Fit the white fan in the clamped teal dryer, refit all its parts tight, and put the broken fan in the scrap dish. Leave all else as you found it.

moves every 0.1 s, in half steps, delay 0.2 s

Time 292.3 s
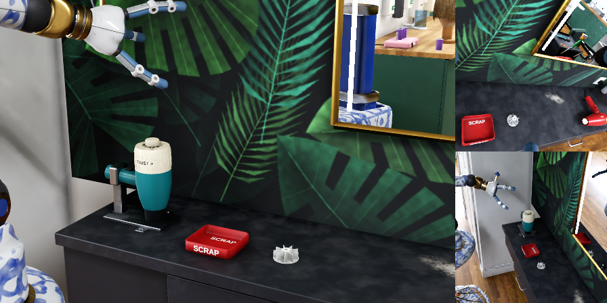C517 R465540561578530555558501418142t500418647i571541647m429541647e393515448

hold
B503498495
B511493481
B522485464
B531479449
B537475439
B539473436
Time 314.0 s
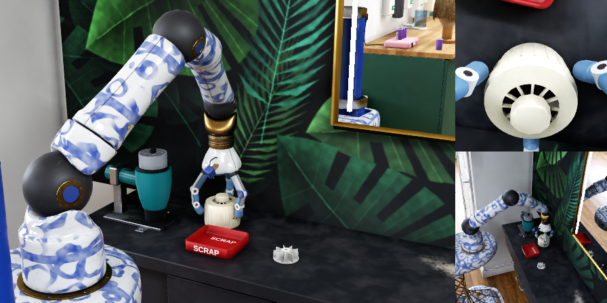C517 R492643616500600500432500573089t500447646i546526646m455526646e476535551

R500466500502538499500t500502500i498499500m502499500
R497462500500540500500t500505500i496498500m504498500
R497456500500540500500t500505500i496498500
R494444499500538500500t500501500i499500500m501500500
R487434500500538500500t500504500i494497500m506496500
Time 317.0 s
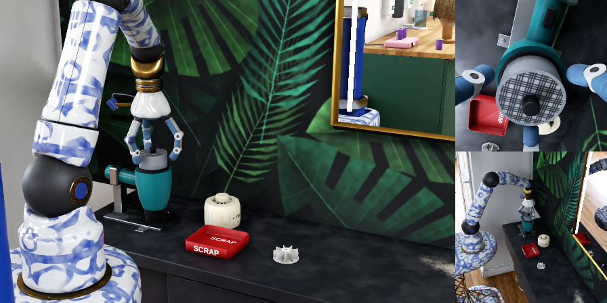C517 R452612615501600500565500576076t500454646i540523647m460523647e444515542

Rt500505500i496497500m505498500
Rt500505500i496497500m505498500
Rt500505500i495498500m505497500
Rt500501500i499500500m501499500
Rt500504499i494497498m506496498
R502498499500504500500t500508498i488493497m511493497
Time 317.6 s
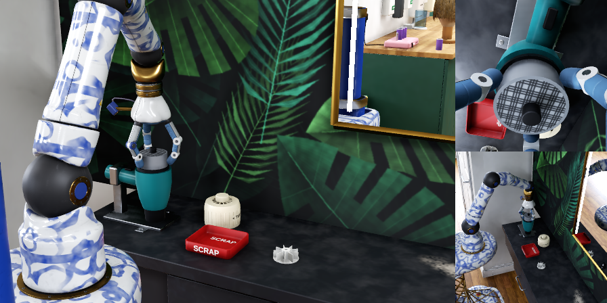C517 R452614616501600500565500576062t500461647i534520647m466520647e445515542

R502492499501516502500t500512497i485491495m515491495
R500482500501530502500t500511497m515492496
R500472500500538500500
R500462500500540500500
R500454500500538500500
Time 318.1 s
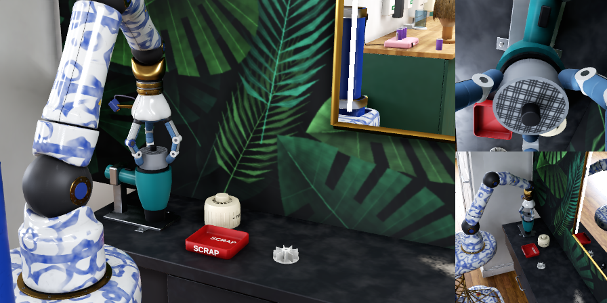C517 R452612615500600500573500568059t500462646i533519646m467519646e444514542

R503450497500538500500
R521460494500538500500
R543474486500538500500
R566500480500538500500
R581526476500538500500
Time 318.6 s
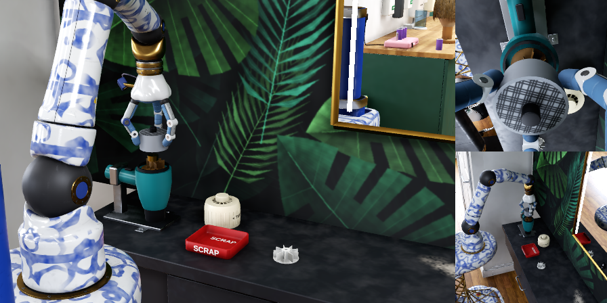C517 R454601615500600500593500537059t500462646i533519646m467519646e442512538

R589542474500538500500
R589548474500538500500
R588552472500538500500
R588556472500538500500
R587558473502538499500
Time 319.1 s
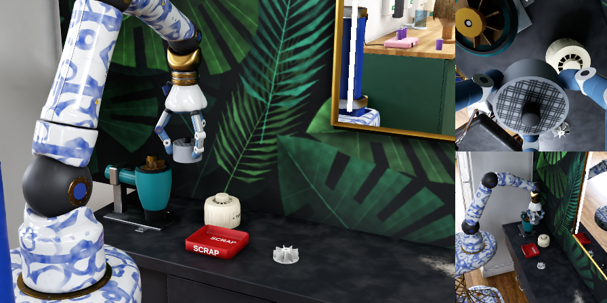C517 R475608609500600500600500502059t500462646i533519646m467519646e447514539

R585560475500538497500
R582560474499538498500
R581562476500538500500
R581564476502538499500
R576564477502538499500
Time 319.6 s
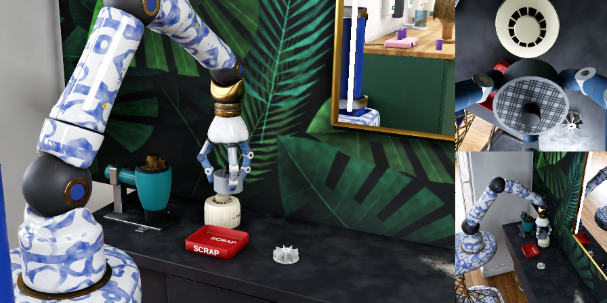C517 R498624602499600499594500467059t500462646i533519646m467519646e458520544

R566560480500538497500e545536515
R554554484500538497500e537534514
R540544488502538499500
R525536493502536499500
R512526496502522499500
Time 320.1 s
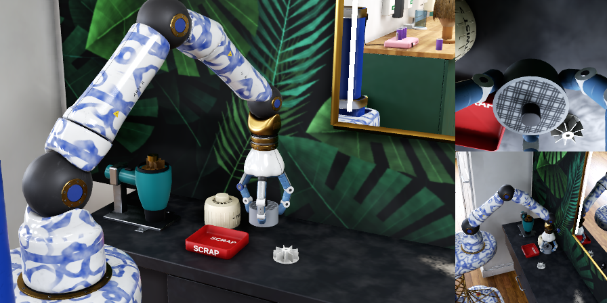C517 R517640596500600500576500435059t500462646i533519646m467519646e470530550

R503520497i487491496m515494496
R500514500
R500510500
hold
hold
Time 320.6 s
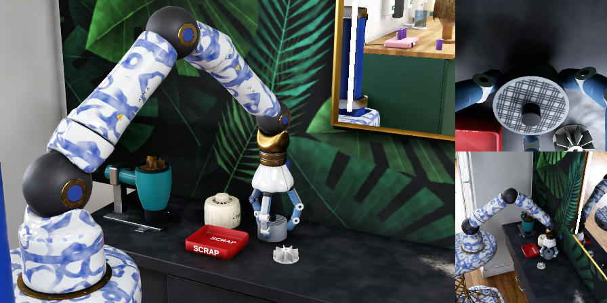C517 R520647595500600500564500423059t500462646i533518646m467519646e473534552

hold
Rt500505499i493496499m507496499
Rt500499500i499500500m500499500
Ri501500500m499500500
Rt500498500i501501500m499501500
Rt500498500i501501500m498501500
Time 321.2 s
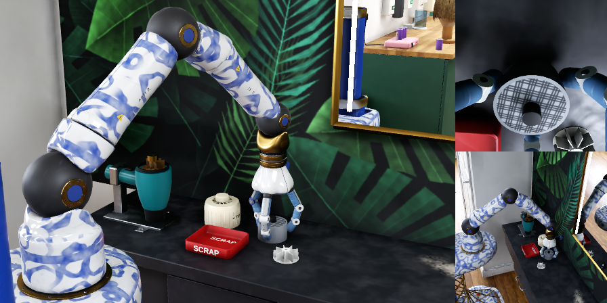C517 R520648595500600500564500424060t500462646i534518647m468520646e473534552

Rt500497500i502501500m498502500
Rt500495500i504503500m495503500
Rt500496500m496502500
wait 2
R500496500i500501500
R500490500
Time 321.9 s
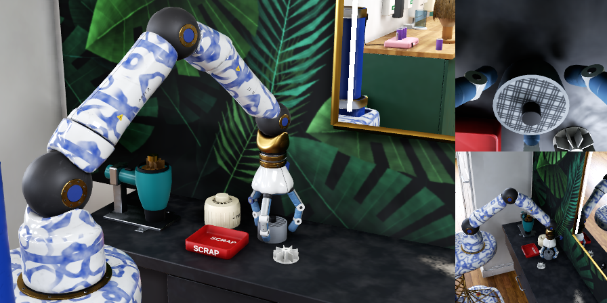C517 R520648595500600500564500424072t500455646i539522647m462523646e473534552

R500484500
R500480500
R500476500
R498474501500502500500t500502500i498499500m502499500
R490470503500508500500t500508500i493496500m506496500
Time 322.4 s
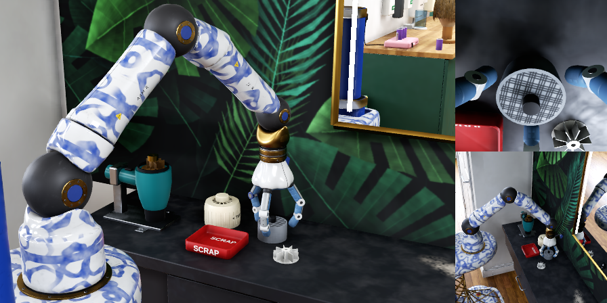C517 R520644595500600500564500424073t500455646i539522647m462523646e472533551

R479464506500512500500t500512500i490494500m510494500
R460458512500516500500t500512500i489494500m510494500
R446454516500516500500t500512500i489494500m510494500
R430448521498516501500t500501500i498499500m502499500
R418444526498518501500t500505499i493496498m506496498
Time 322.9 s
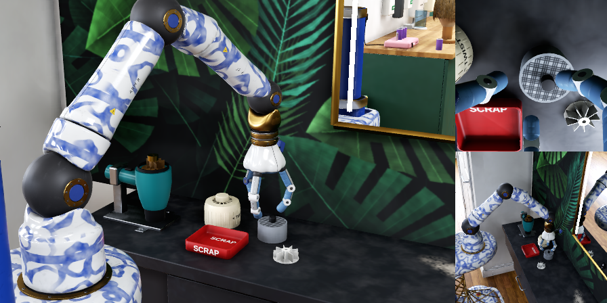C517 R516636597500600501558500419053t500466646i531518647m469518647e466528550

R412444528500518500500t500503500i497498500m503498500
R406444527501516502500i496498500
R405446529501516502500t500500501i501500501m500500501
R405448529498516501500t500504499i494497498m505497498
R406450530498516501500t500501500i499499500m501499500
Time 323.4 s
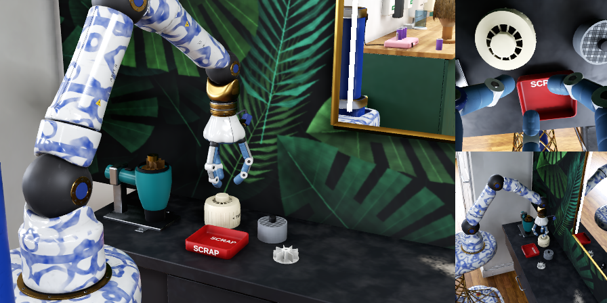C517 R491620604501600501543500410037t500474646i523513647m476514646e451518546

R407452529500518503500t500503499i496498499m503498499
R406456527501518502500t500499501i502501501m499500501
R411460526501516502500
R422470525498516501500
R434478520498516501500
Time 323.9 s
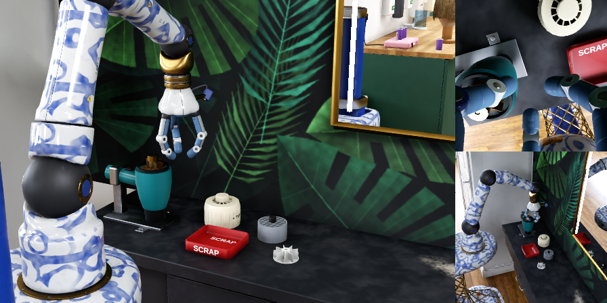C517 R466607611501600500528500404032t500475646i520512646m478512646e439513541

R451492516501516502500
R469502510501516502500
R485504504
R494502502500504500500
hold
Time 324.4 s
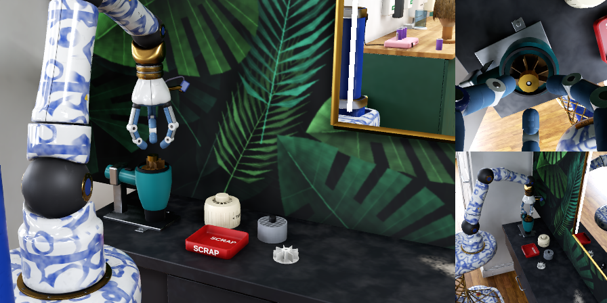C517 R452604615500600500514500401035t500474647i522513647m478512646e434513541

hold
R502514499
R500526497
R499530498
R500524500t500504500i498498500m502499500
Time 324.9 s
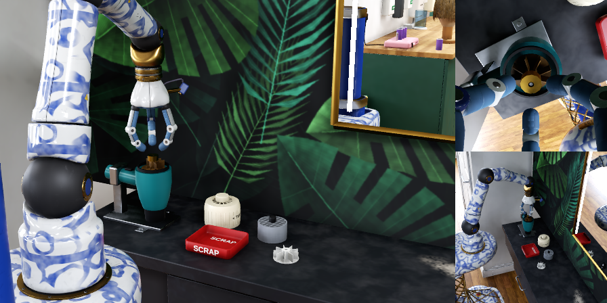C517 R452606615500600500513500401035t500474647i522513647m478512646e434513541

R500520500t500506500i496497500m504498500
R500516500
R500510500t500506500i495498500m504498500
Rt500506500i495498500m504498500
Rt500501500i495498500m504498500
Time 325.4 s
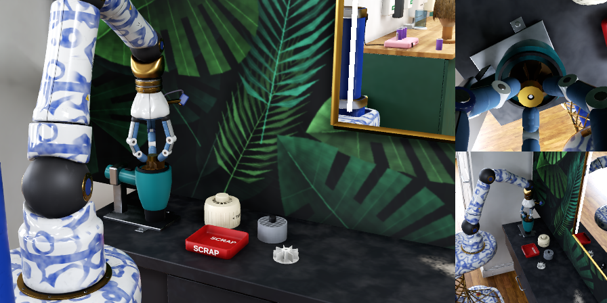C517 R452612615500600500513500401027t500479647i519511647m480511646e434514543

Ri500500499m504498500
Rt500503499i498498499m501500500
Rt500510496i491495495m507496496
R500500500500496500500t500516493i483491491m513492492
R502500499500472500500t500518491i479488488m518489489
R502500499498446501500e514500499
